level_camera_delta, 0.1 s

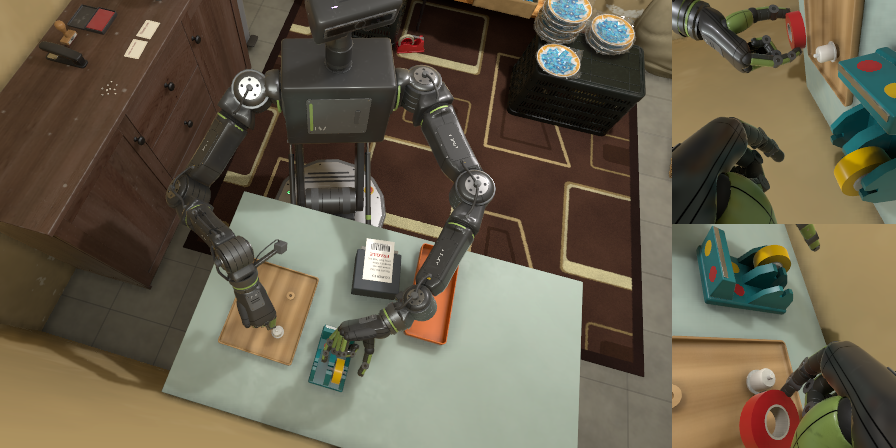R -147 997 158, -13 99 -7, 50 1 -86, 37, tips 15 7 125, 15 74 125, 6 44 63, -10 42 57, -22 41 51. L 50 935 41, -33 45 -83, 94 9 -33, 49, tips 15 -3 125, 15 -90 126, 7 -44 73, -10 -41 63, -22 -40 57. Base. Camera 1065, 3 93 38, 100 -4 0

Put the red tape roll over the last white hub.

R502497485499506501485t501522498i503480495m500500500r499501499l501499501 L502490504503498501499t500500500i500500500m500501501r500500502l500500501 B500500500
